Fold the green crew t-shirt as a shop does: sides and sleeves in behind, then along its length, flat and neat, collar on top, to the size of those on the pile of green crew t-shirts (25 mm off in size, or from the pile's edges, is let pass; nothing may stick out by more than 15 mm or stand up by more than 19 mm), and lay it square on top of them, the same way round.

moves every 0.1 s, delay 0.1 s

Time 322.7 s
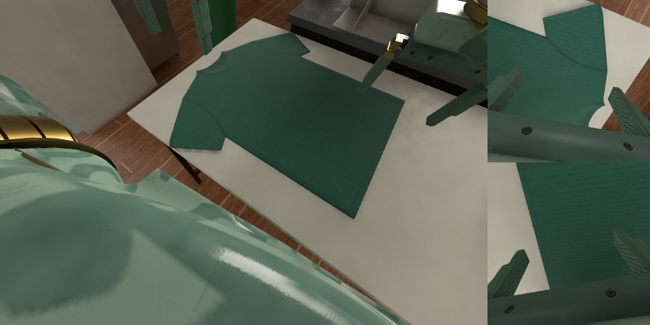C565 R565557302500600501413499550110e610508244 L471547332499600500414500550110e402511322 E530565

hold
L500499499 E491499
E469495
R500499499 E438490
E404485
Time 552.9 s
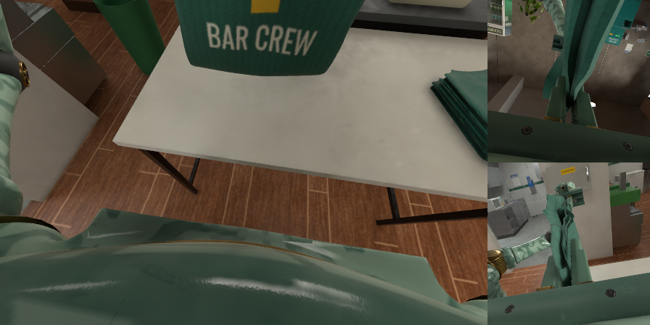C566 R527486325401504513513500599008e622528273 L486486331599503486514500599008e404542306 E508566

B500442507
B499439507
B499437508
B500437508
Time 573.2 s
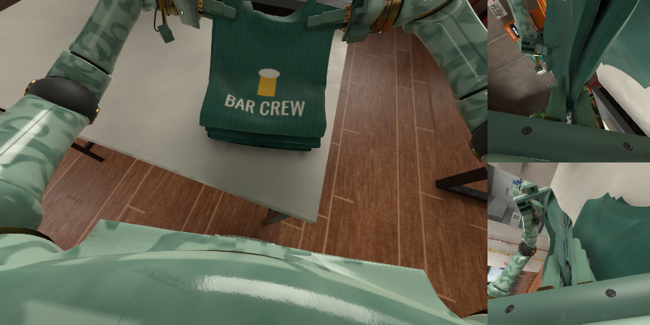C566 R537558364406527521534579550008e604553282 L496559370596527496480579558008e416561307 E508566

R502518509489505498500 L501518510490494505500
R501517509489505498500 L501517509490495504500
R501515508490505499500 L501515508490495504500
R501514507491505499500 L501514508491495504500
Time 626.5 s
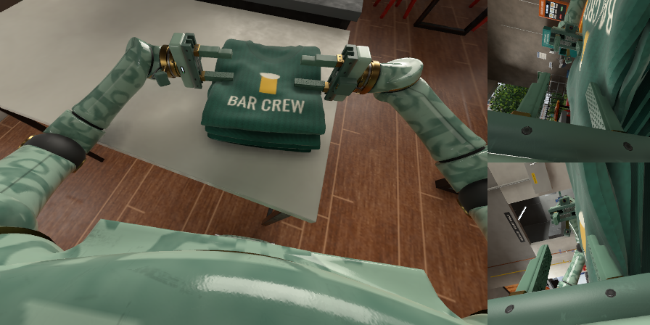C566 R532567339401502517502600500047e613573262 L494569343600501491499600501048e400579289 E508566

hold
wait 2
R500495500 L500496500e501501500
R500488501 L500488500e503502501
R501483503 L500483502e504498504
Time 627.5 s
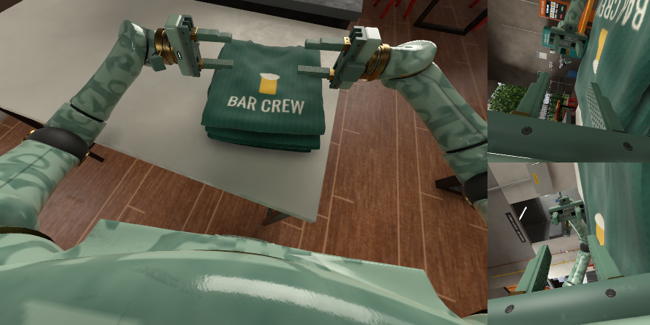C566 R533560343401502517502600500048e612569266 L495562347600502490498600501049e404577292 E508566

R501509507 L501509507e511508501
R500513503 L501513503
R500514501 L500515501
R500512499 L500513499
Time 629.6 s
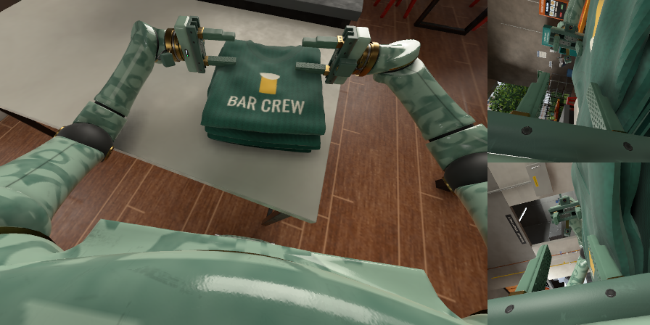C566 R534566351401502517502600500048e606570272 L496568356600502491498600501049e413580295 E508566

L500507499
hold
hold
R499501500 L501502500
R499495501 L501496500
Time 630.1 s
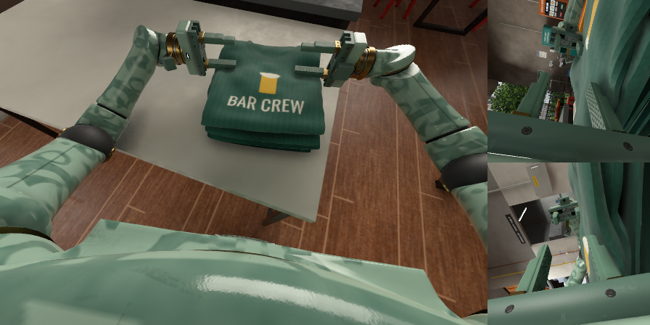C566 R534567352401502517502600500047e606570272 L495569356600502491498600501049e413580295 E508566

R499488501 L500489500
R500483504 L500483503
R501481506 L501481506
R502486510 L502486510
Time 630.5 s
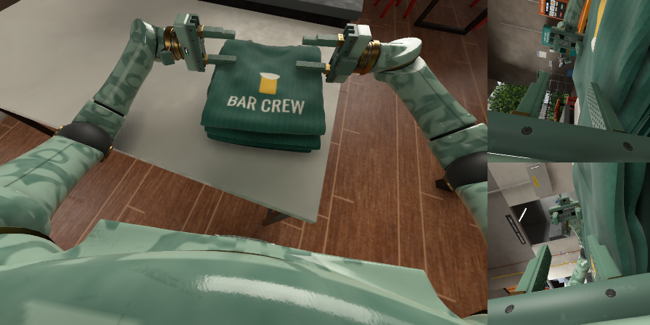C566 R534562352401502517502600500048e607567273 L496564356600502491498600501049e414577297 E508566

R502495513 L502495513
R501504511 L501504511
R501509507 L501509507
R500513503 L501514503e508506499
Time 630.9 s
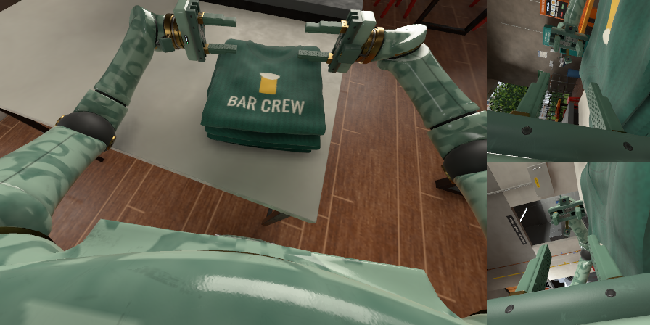C566 R534561357401502517502600500048e603566277 L496563361600502490498600501049e417575300 E508566

R500514500 L500515501e509510496
R500512499 L499513500e507508496
R500509499 L500509499
R500505499 L500505499
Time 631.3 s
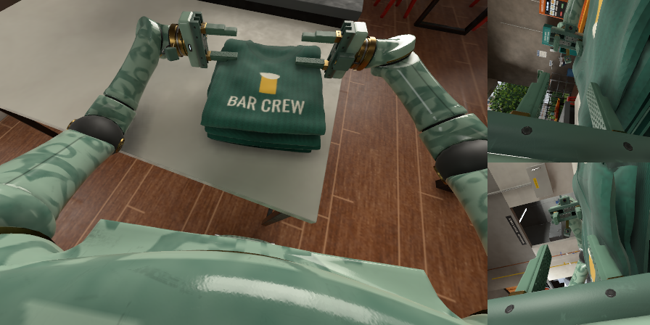C566 R535567358401502517502600500048e602568277 L497569362600502491499600501049e420578299 E508566

hold
hold
hold
R500502500
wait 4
R500495500 L500496499
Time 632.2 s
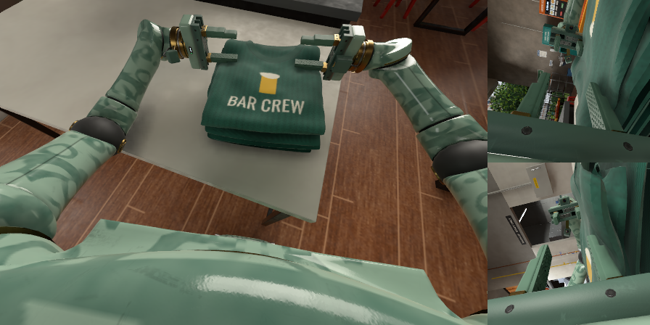C566 R535567358401502517502600500047e602568277 L497569362600502491499600501048e420578299 E508566

R500488500 L500489500
R500482502 L501483502
R501481505 L501481505
R502487510 L501486510
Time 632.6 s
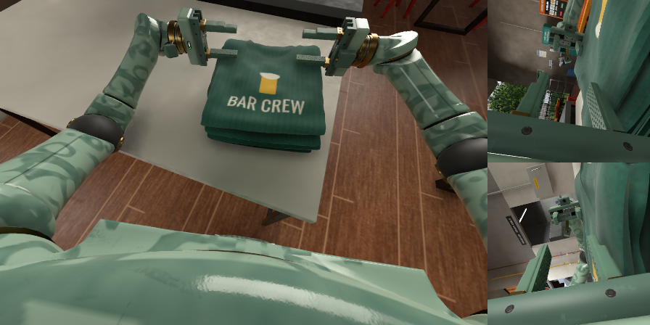C566 R535562358401502517502600500048e602565278 L497564362600502491498600501049e420576301 E508566

R502495513 L502495513
R501503512 L502503511
R500510507 L501509507e511500503
R501513503 L500513503e511506499
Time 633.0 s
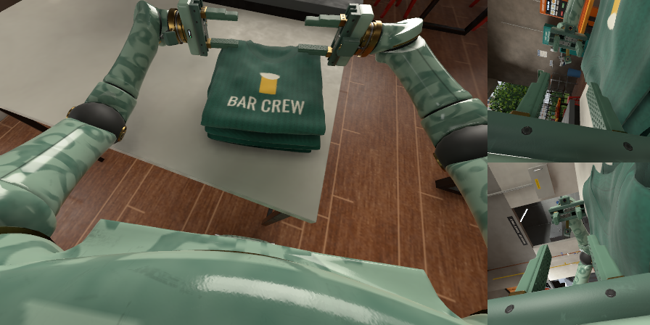C566 R535561363401502517502600500048e598562282 L497563367600502490498600501049e424573303 E508566

R501514500 L500515501
R500513500 L500513500
R500509500 L500509499
R500505499 L500505499
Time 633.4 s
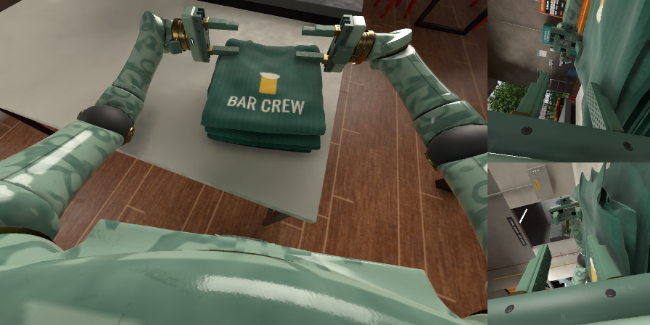C566 R535567364401502517502600500048e597564282 L497569368600502490498600501049e427575303 E508566

hold
hold
R500501500
R500495500 L500496499
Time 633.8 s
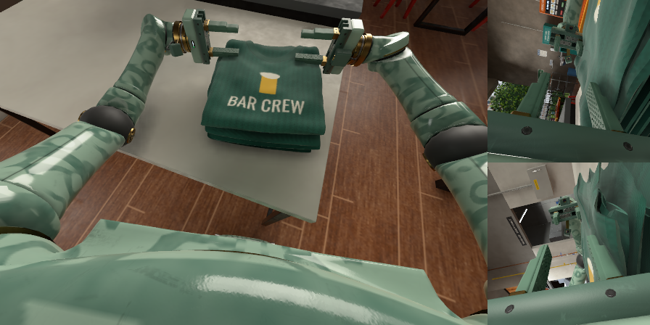C566 R536567364401502517502600500048e597564282 L497569368600502491499600501048e427575303 E508566

R500489500 L500489500
R500483502 L501483503
R501480505 L501481505
R501486510 L501487509
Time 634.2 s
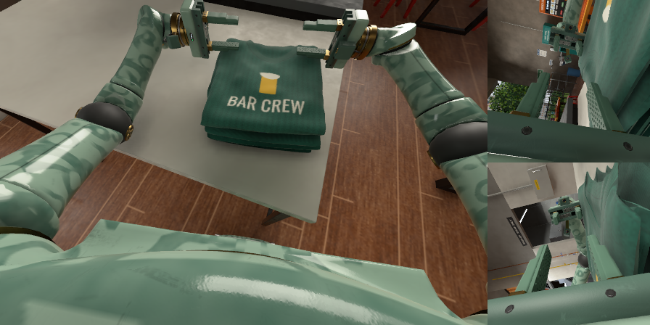C566 R536561365401502517502600500048e597561283 L498563369600502490498600501049e427572305 E508566

R501495513 L501494513
R501504512 L502503512
R501509508 L502509507
R501513503 L500513503e510501501
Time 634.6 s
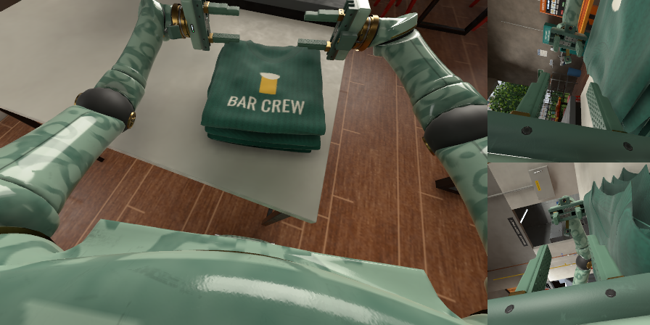C566 R536563370401502517502600500048e591557288 L498565374600502490498600501049e431567308 E508566

R500514500 L500514501e509504499
R500512499 L500513500
R500509500 L500509499
L500506499
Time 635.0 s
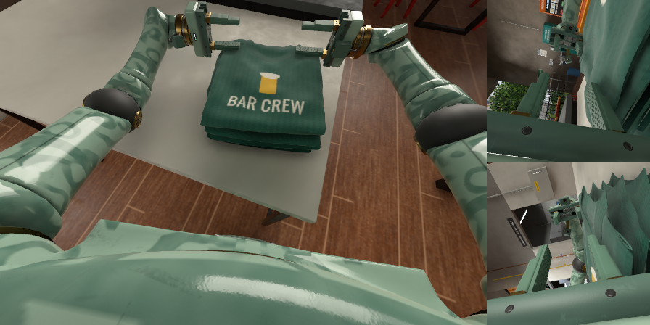C566 R536567370401502517502600500048e589559289 L498569374600502491499600501049e433568308 E508566

hold
R500502500
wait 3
R500497500 L500499499
R500493500 L500495499
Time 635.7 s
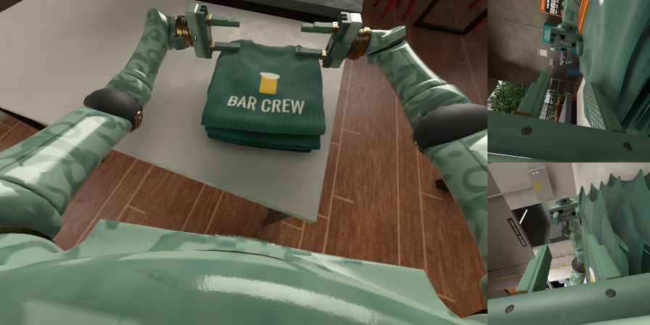C566 R536567370401502517502600500048e589558289 L498568374600502491498600501049e433568308 E508566

R499488499 L501490500499500500500
R499484499 L501486499499500500500
R500483499 L500483499
R500484499 L499483499
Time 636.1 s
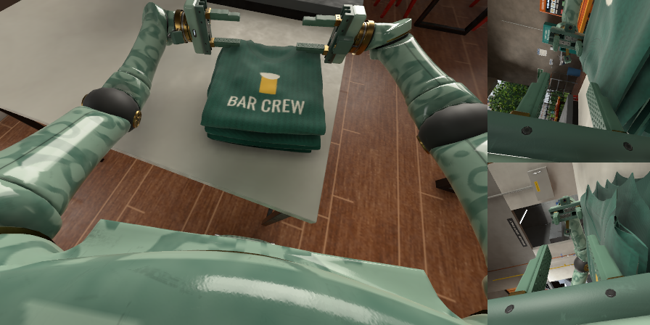C566 R536561370401502517502600500048e591557288 L498564374600502491498600500049e432567308 E508566

R502486497 L497483499
R506488495 L494484499
R511490493 L489485499
R514492492 L486487499
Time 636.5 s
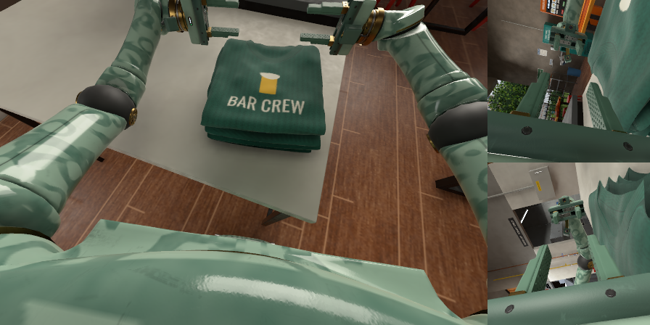C566 R539556369401502517502600500048e595556286 L496557374600502491498600500049e430566308 E508566

R515494491 L485489499
R513495492 L487492499
R508497495 L492496499
hold
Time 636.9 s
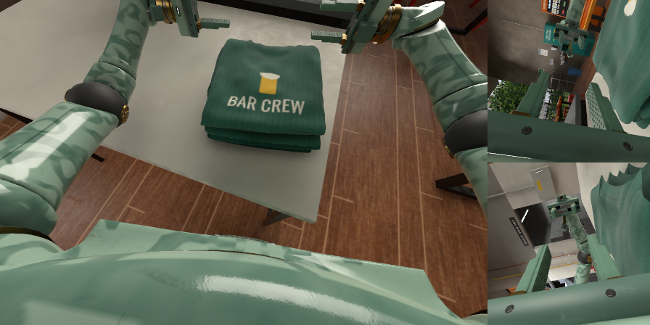C566 R544554366401502517502600500048e599556284 L491554374600502491498600500049e427564308 E508566

hold
hold
R505499496500501500504 L498496499500500502503
R510500493500502500510 L495492499500500503509
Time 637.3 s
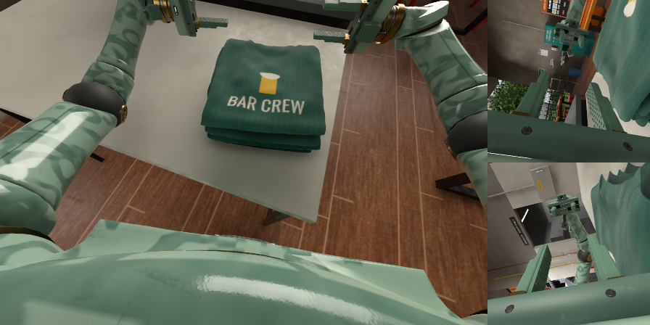C566 R545554365402502517502600500052e600557283 L491554374600503491497600500049e427564308 E508566

R514500490500503500500 L493489498500499503500
R515501488500503500508 L491488497501499503508
R516501485500503500500 L490488497501499504500
R517502483500504500508 L489486496501498505508
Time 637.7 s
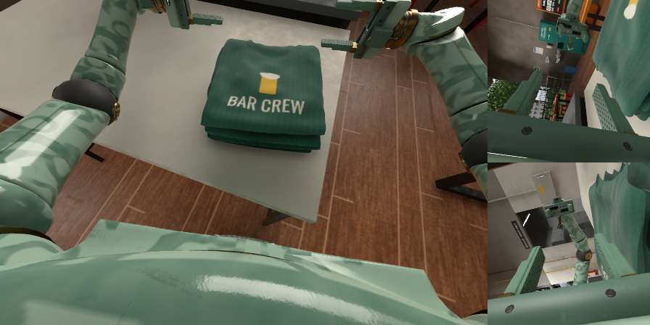C566 R551555361402502522502600499066e608560276 L487549373599508492492600500066e423562308 E508566

R518502481500504500500 L488485495501498505500
R517503479501504500509 L486484494501498505509
R516504478501505500500 L485484493501498505500
R514504477500505500507 L485484493501498505507
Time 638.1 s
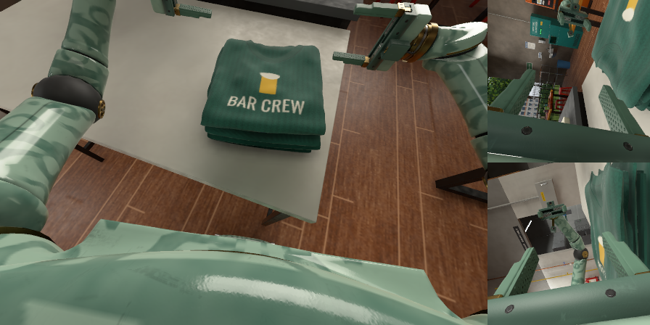C566 R558556353404502529502600500083e617563264 L481543371599516495484599501083e416560307 E508566

R512505474500505500500 L484484492501498505500
R511506473500505500506 L484484491502498505506
R509507472500505501500 L485485490502498504500
R508507472500505501506 L485486489501498504506
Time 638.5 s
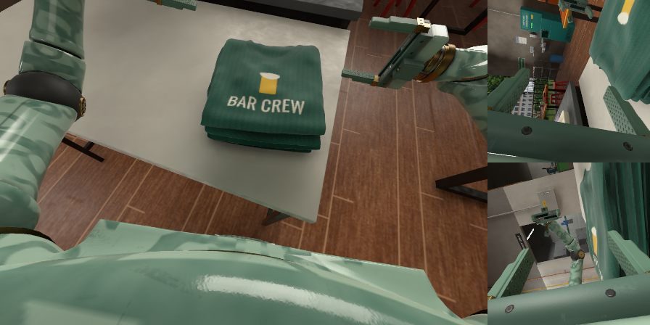C566 R563559342407502537502600500096e625565250 L475536368597523499477597503096e409557306 E508566

R506508472500504500500 L485487489501498504500
R504508472500504500505 L485488489501498503505
R502508474500503500500 L486490490501498503500
R501507477501503500503 L488491490501498503503
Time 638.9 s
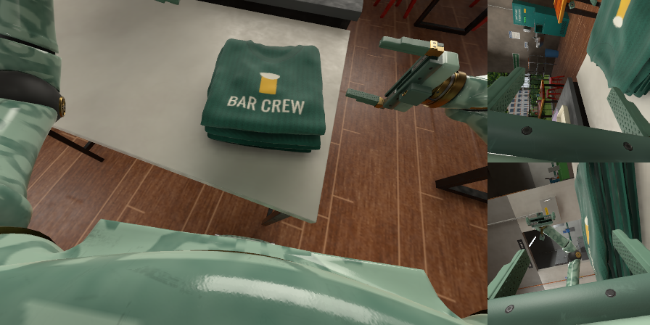C566 R566563330410502543502600499107e630564236 L468532364596528503472596503107e403555303 E508566

R501506480501503500500 L490492491
R500505483500502500500 L492494493500499502500
R500503490 L496496496
hold
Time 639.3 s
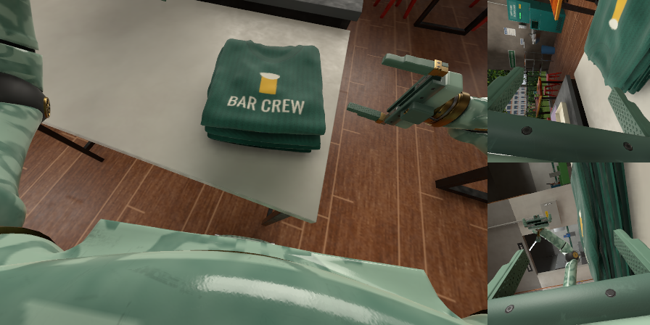C566 R566565324411502546502600500110e632561228 L465529361595531505469595503110e399554301 E508566

hold
R499499500 L500500499
R499498499 L499499499
R500494499e499496499 L499494498501500500500e497492497
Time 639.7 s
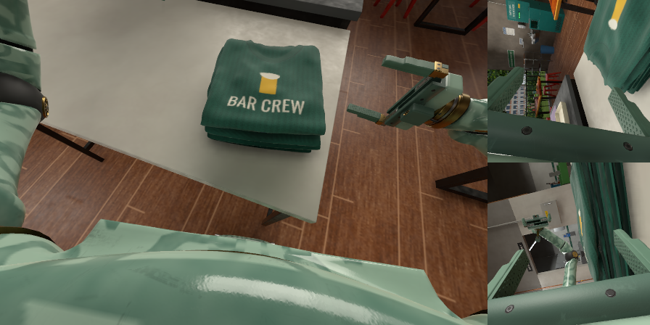C566 R566565324411502546502600500110e632561228 L465529361595531504469595503110e399554301 E508566

R500487498501500500500e498491498 L500486498e496481495
R500479498e496486497 L500477497e497472494
R500474498e496483498 L499473497e500469494
R500471499e496480498 L499471499501500500500e502467495
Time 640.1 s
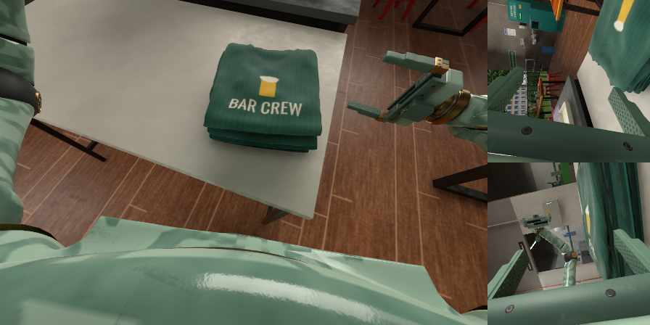C566 R566563327411501545502600501110e632564231 L466527365595531505469595504110e399551303 E508566

R500473499e496480498 L500473500e503469495
R500478500e496482499 L500478500e503472495
R500480500e496483499 L500480500e504475496
R500480500e496483499 L500481500e504476496
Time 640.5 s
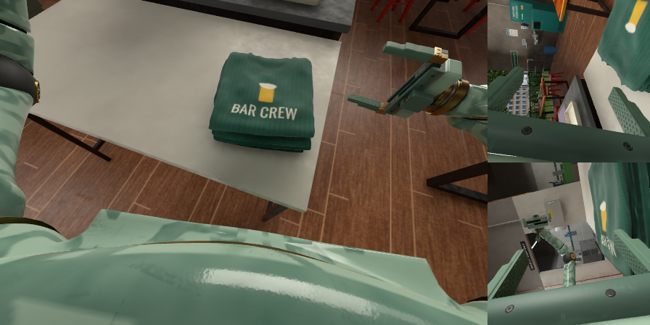C566 R567563332411501545502600500110e631565235 L466527369595531505469595505110e401547306 E508566

R500481500e496483499 L500481500e505476496
R500480500e496482499 L500481500499500500500e505475496
R500482500e495483499 L500482501e506476496
R500488500e494485499 L500488501e505480496
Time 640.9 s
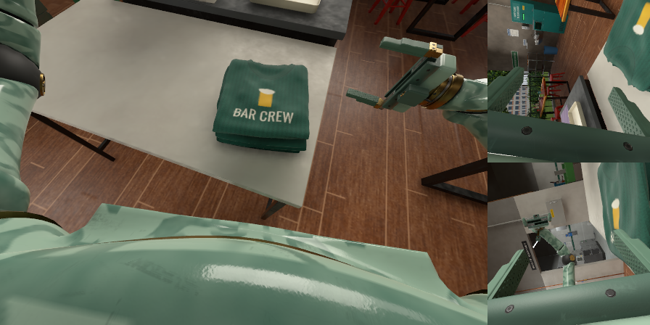C566 R568564336411501545502600501110e630566240 L467528374595530504469595504110e404546309 E508566

R500496500499501500500e496493499 L500496501
hold
hold
hold
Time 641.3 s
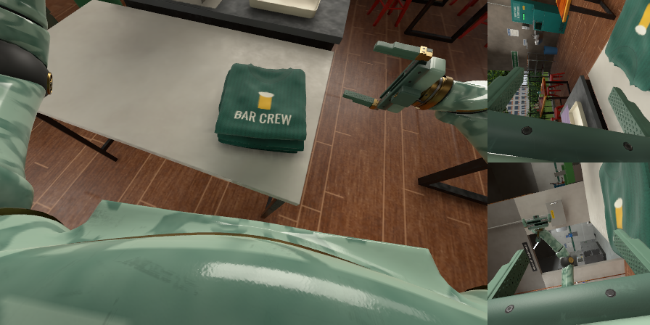C566 R568567338411502546502600499110e629568240 L467531376595531504469595504110e405546309 E508566

R500498499
R498498499 L501499497
R491499497500499500500 L507504490
R482499493500498500500 L513509481499501499500
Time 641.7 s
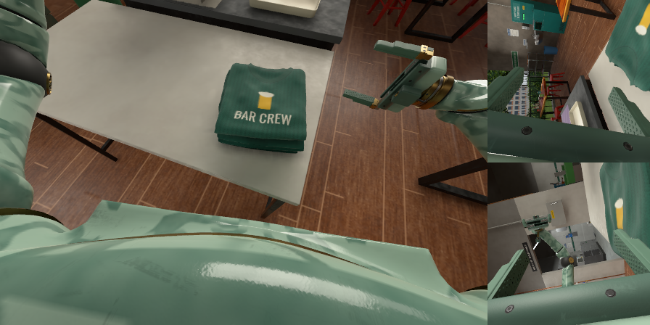C566 R566566337411502546502600500110e628568241 L468531374595531504469595504110e404548308 E508566

R476500491500497499500 L517511474499501498500
R472500490500497499500 L519513471499501497500
R469500489500496500500 L522516468500502497500
R468500488500496500500 L523518466500503497500
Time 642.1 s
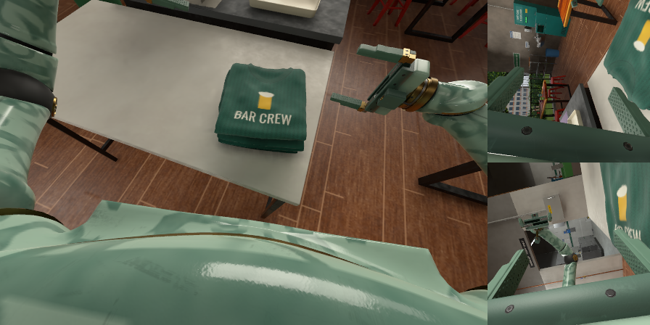C566 R553567333409502541502600500110e628569242 L478538360596527502473596504110e399558303 E508566

R467501487500496499500 L525519465499503497500
R465502487500496499500 L525520463499502497500
R464503487500495499500 L525521463499502497500
R465503487500495500500 L525523463499503496500
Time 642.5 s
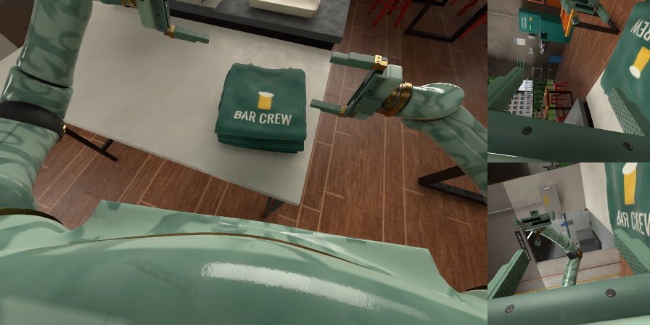C566 R540568329407504536504600500110e626571245 L487546347597523500477597503110e396568296 E508566

R467503488500495500500 L525524464499503496500
R468504488499494499500 L525524465499503496500
R469504488499494499500 L522524468499503496500e507526485
R472506490500495499500 L520525471499503496500e509526484
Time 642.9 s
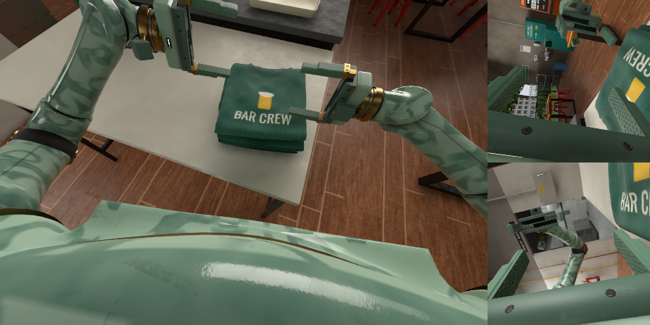C566 R526569324404504528504600499110e622574250 L498556332598517495483598503110e398579289 E508566

R475506491500494499500 L518525474499503496500e509524484
R479506491500494499500 L516525477499503497500e509521484
R483507493500495499500 L513525481499503497500
R486507494500495499500 L510524485499503496500
